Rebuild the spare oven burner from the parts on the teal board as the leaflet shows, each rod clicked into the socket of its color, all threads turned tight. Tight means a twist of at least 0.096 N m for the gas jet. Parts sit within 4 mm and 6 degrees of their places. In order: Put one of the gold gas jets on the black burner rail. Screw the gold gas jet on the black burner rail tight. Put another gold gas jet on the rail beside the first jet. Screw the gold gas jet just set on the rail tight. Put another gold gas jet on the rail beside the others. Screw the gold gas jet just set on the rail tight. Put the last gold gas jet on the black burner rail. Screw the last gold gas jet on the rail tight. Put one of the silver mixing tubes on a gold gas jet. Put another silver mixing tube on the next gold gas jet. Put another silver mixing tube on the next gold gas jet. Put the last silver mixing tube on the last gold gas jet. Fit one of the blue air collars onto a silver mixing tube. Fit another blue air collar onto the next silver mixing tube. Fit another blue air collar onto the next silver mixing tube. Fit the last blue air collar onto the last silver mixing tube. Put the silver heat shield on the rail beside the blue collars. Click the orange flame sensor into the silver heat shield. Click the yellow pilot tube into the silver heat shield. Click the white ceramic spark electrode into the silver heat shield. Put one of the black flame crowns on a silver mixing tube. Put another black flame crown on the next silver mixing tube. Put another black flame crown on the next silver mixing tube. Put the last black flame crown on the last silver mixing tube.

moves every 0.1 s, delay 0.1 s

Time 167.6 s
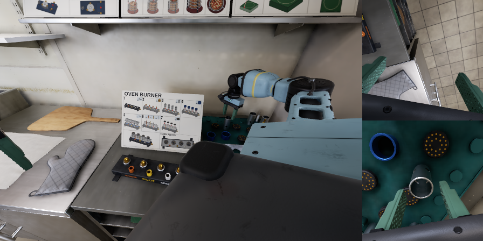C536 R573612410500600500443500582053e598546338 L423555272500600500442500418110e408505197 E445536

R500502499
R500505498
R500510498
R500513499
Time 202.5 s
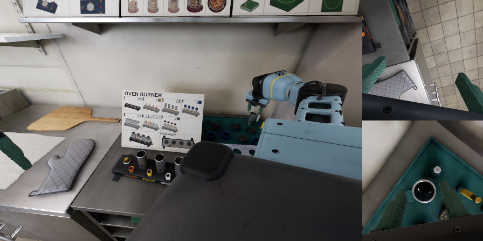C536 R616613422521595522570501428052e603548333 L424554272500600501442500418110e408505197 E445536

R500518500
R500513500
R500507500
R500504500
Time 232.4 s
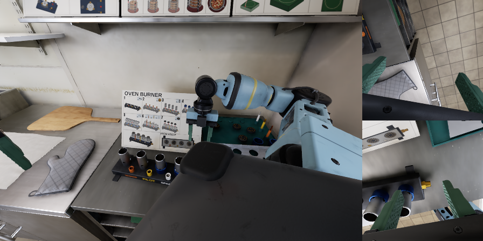C536 R527598346496599483599501483062e603555334 L424554272500600501442500418110e408505197 E445536

R558509520500498499500e532512464
R557510519500498499500e528504465
R557510520e524495467
R557510521501499499500e520489470
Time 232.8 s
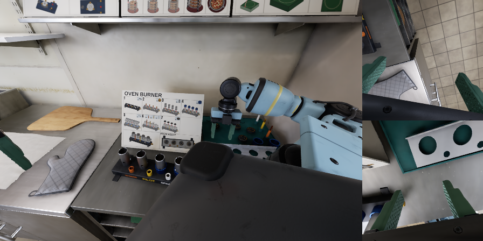C536 R553602355497598483599501486062e615557318 L424554272500600500442500418110e408505197 E445536

R558509521501498499500e516491474
R558509520e512496478
R557511520500498500500e508500484
R556514519e505502489
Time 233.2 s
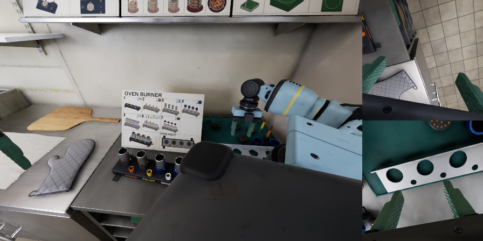C536 R578607364497598483599501488062e621555308 L424554272500600500442500418110e408505197 E445536

R554516519
R548519517501499499500
R541521515501498499500
R531523511
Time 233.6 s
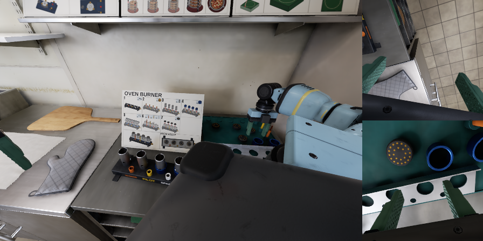C536 R599615371497598483600501490062e622555306 L424554272500600501442500418110e408505197 E445536

R521524508
R511521505e498508503
R504516503
R501509501
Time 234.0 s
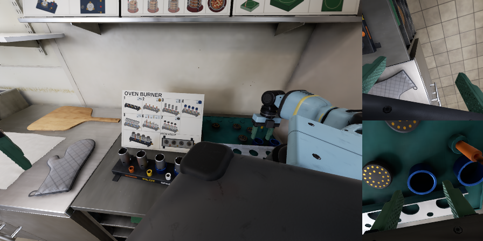C536 R606624373498599483600501490062e621558307 L424554272500600500442500418110e408504197 E445536

hold
hold
R499507500
R499514500
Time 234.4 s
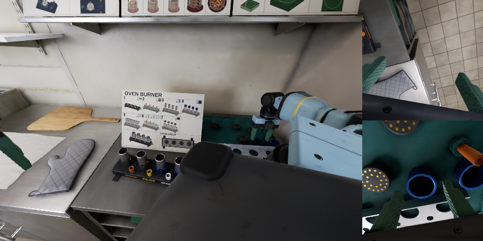C536 R605625373498599483600501490062e621558308 L424554272500600501442500418110e408504197 E445536

R499514500
R500511500
R500508500
R500505500
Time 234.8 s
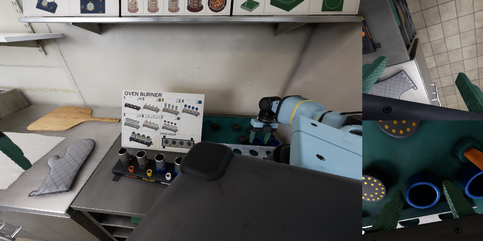C536 R605631373498599483600501490062e620559308 L424554272500600500442500418110e408504197 E445536

hold
hold
R500500500500500500460
R500500500500500500460
R500500500500500500460
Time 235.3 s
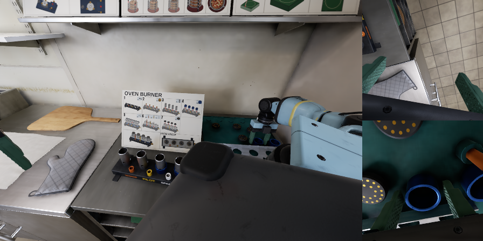C536 R605631373498599483600501490055e620559309 L424554272500600500442500418110e408504197 E445536

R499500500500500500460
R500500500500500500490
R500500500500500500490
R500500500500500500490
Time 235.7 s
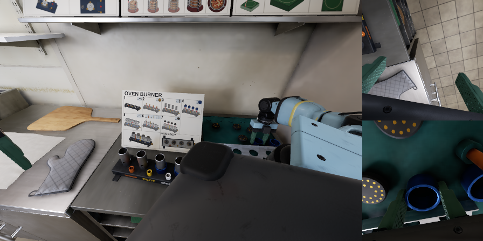C536 R605631373498599483600501490048e620559309 L424554272500600500442500418110e408504197 E445536

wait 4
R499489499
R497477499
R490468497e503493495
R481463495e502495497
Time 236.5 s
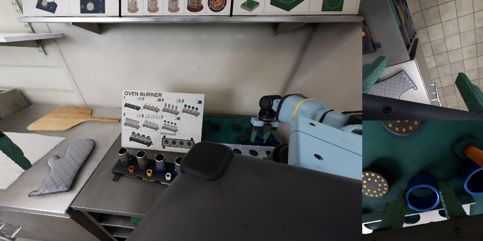C536 R604624373498599483600501490048e621557307 L424554272500600500442500418110e408504197 E445536

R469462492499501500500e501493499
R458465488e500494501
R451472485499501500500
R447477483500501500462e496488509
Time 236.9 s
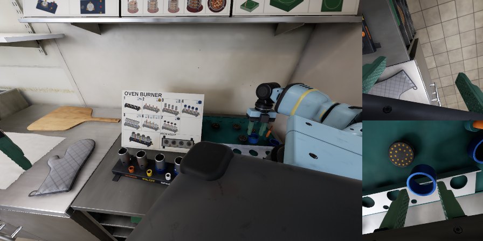C536 R589609368498599484599500489038e621555307 L424554272500600500442500418110e408505197 E445536

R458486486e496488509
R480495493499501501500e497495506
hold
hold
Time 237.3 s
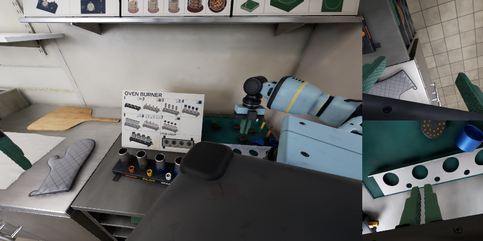C536 R576603364498599483599500488000e620551310 L424554272500600500442500418110e408505197 E445536

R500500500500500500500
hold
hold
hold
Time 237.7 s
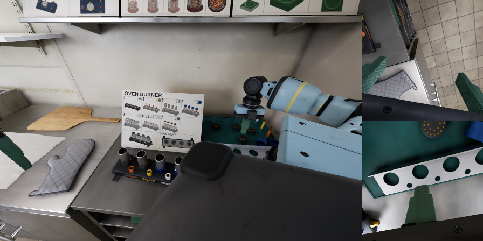C536 R575603364498599483599500488000e620551310 L424554272500600500442500418110e408505197 E445536

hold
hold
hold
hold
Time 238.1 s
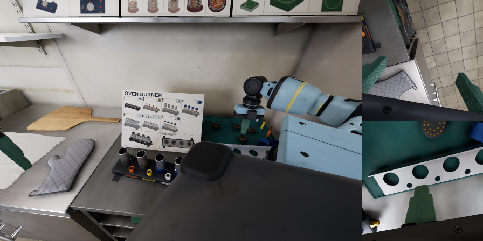C536 R575604364498599483599500488000e620551310 L424554272500600500442500418110e408505197 E445536

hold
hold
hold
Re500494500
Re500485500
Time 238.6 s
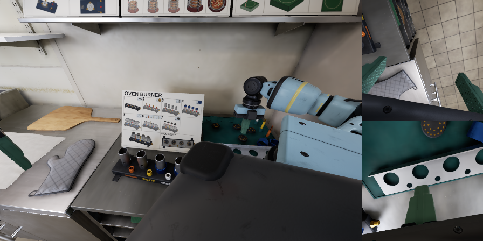C536 R575604364498599483599500488000e620550310 L424554272500600500442500418110e408505197 E445536

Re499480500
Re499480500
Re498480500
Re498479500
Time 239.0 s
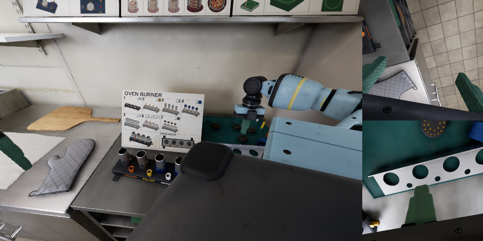C536 R575604364498599483599500488000e620542310 L424554272500600500442500418110e408504197 E445536

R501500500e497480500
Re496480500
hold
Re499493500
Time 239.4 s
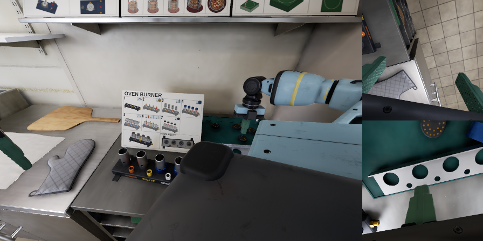C536 R576603364498599483599500488000e618534310 L424554272500600500442500418110e408505197 E445536

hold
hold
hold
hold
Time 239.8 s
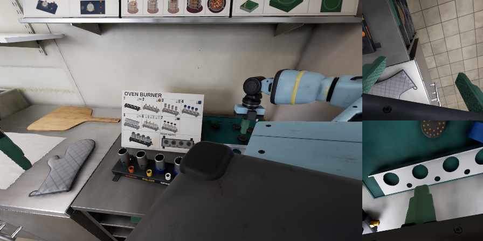C536 R575604364498599483599500488000e618533310 L424555272500600500442500418110e408505197 E445536

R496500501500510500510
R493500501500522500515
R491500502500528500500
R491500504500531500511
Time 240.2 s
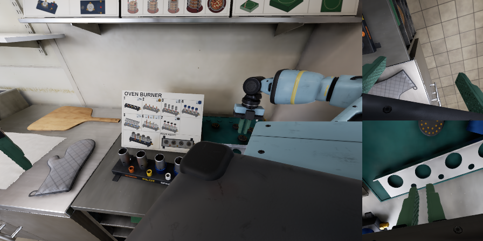C536 R573604364494599484594500467015e618533310 L424555272500600500442500418110e408505197 E445536

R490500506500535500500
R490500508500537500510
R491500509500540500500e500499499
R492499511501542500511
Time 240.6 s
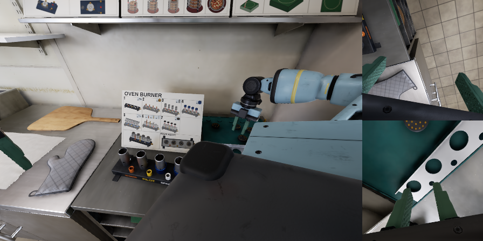C536 R569604367487598489564500423036e617532311 L424555272500600500442500418110e408505197 E445536

R490499512501544502500
R489498513502546505508
R491498516504547506500
R494497519506548506507
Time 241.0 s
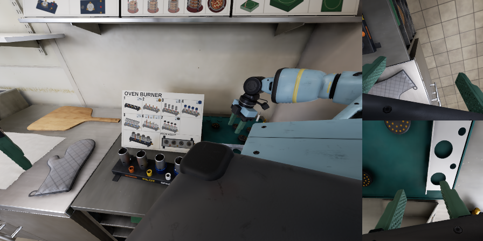C536 R565603373479598503502503400055e617529309 L424554272500600500442500418110e408505197 E445536

R500496520507546506500e501491492
R506495520508544505500e500490492
R513498518509541504500
R518503515509538503500
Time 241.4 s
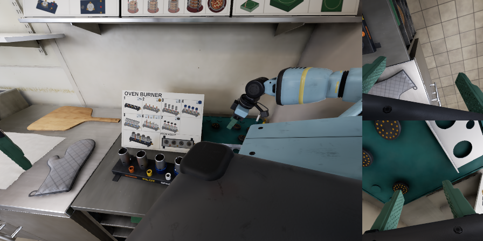C536 R566601381482594528437511423062e617523306 L424554272500600500442500418110e408505197 E445536

R522506511509536502500e499494497
R528509507510536500500e503501496
R531510505510535499500e503505498
R536511499510536497500e503507499
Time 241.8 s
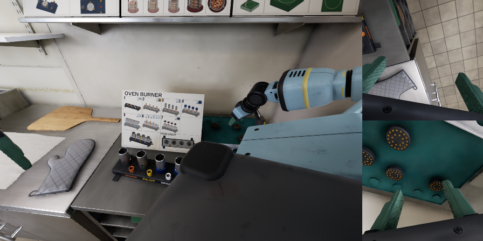C536 R577605386501589546407517469062e617523305 L424554272500600501442500418110e408505197 E445536

R541513493511537495500e504511499
R543514486512536494500
R542515480511533493500
R535514481509526492500
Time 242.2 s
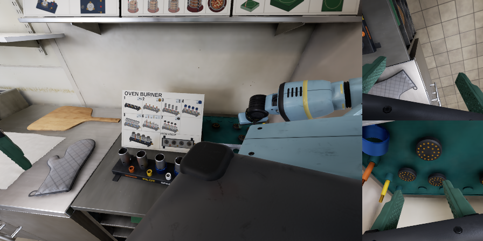C536 R594610381534579551406525524062e619527304 L424554272500600500442500418110e408504197 E445536

R525513485508516492500
R517512489507508492500
R513511491507505493500
R511510493506503494500
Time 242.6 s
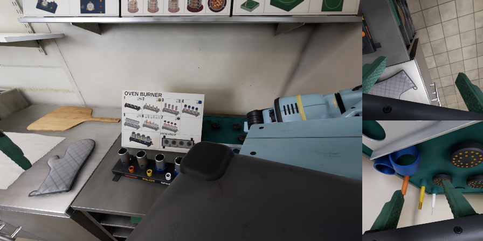C536 R605616375553568550417530547062e619530307 L424554272500600501442500418110e408504197 E445536

R509509494505502494500
R506505495503502496500
R502502498501501498500
hold
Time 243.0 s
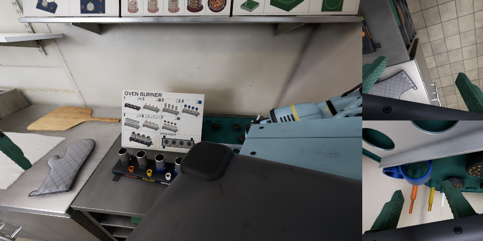C536 R608619373559561553421532552062e618532309 L424554272500600500442500418110e408504197 E445536

hold
R500500500500500500497
R501500499501499500500
R501501498503497500500
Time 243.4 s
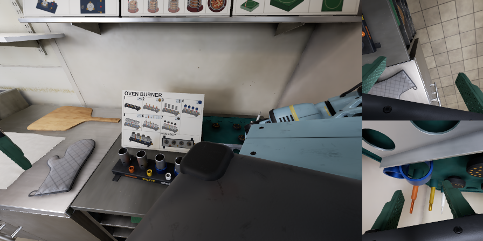C536 R608619373559560554421532551059e618532309 L424554272500600500442500418110e408504197 E445536

R501501498504496500500
R501501499504497500500
R501503499502498500500
R501505499501499500500
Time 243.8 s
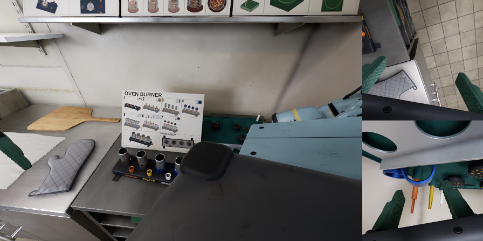C536 R608620372557557559418530550059e618532308 L424554272500600500442500418110e408504197 E445536

R501505499
R501505499
R502506499
R502506499
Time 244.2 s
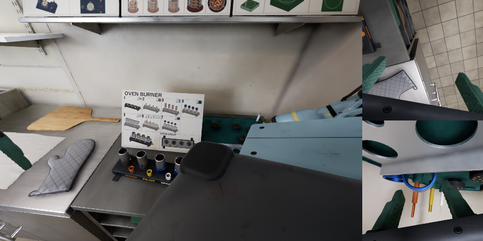C536 R609622372557557559418530549059e618533309 L424554272500600500442500418110e408504197 E445536

R501505499
R501505499
R502505499
R502505499
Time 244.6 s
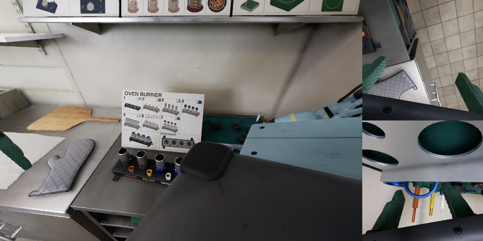C536 R610625372557557560418530550059e618534310 L424554272500600500442500418110e408504197 E445536

R501505498
R501505498
R501505499e501504500
R501504500
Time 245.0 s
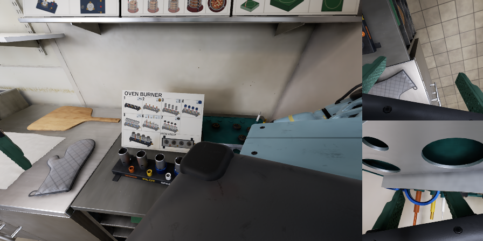C536 R610627371557557560418530549059e618535311 L424554272500600500442500418110e408504197 E445536

hold
hold
R500500500500500500460
R500500500500500500460
R500500500500500500460
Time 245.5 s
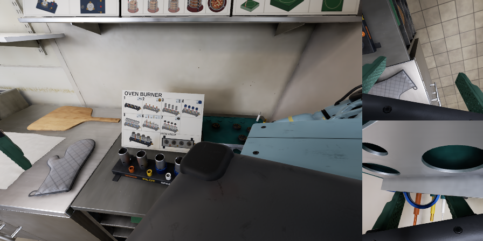C536 R610627371557557560418530549052e618535311 L424554272500600500442500418110e408504197 E445536

R500500500500500500490
R500500500500500500490
R500500500500500500490
R500500500500500500490
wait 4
R500496501
R499492503
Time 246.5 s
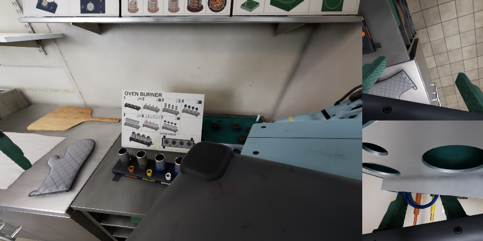C536 R610627371557557560418530549047e618535311 L424554272500600500442500418110e408504197 E445536

R497485505
R495478507
R494472507
R491467506
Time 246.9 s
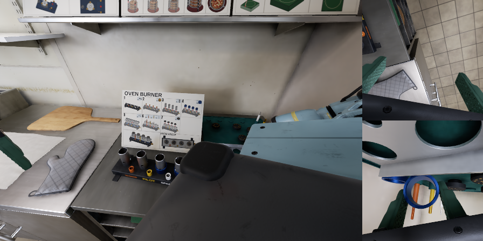C536 R609619373557557559418530549047e619531307 L424554272500600500442500418110e408504197 E445536

R487464502499500500500
R481463497497500501500
R467468492493500504500e501492493
R452474489489500507500
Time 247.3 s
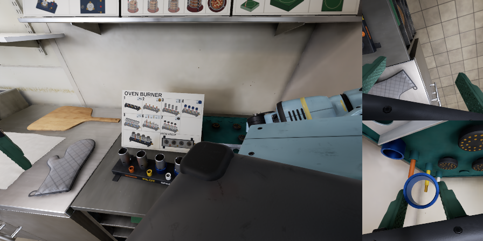C536 R602604373556560557418531548047e619525302 L424554272500600500442500418110e408504197 E445536

R443482487486500508500
R438490485484500508500
R436496484483500509500
R436499483482500510500e482525542
